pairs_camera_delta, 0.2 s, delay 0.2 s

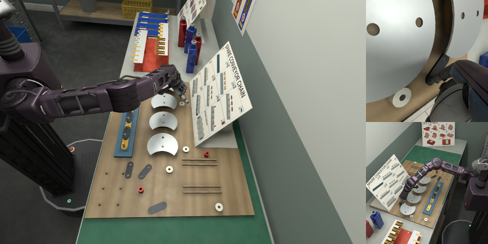R 9 -118 937, 59 66 46, -23 -41 88, 62, tips 13 -11 103, 13 90 103, 5 37 62, -8 34 56, -18 33 50. Base. Camera 1527, 11 -61 -78

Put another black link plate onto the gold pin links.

position x=+19 y=+5 z=-1 rotation rx=-0.3 ry=+0.2 rz=-0.2 grip=-1 thumb thumb_x=+0 thumb_y=+0 thumb_z=+0 index index_x=+1 index_y=-1 index_z=+1 middle middle_x=+0 middle_y=+0 middle_z=+0 ring ring_x=+0 ring_y=+0 ring_z=-1 little little_x=+0 little_y=+0 little_z=+0 | base forward=+0 left=+0 turn_left=+0.0
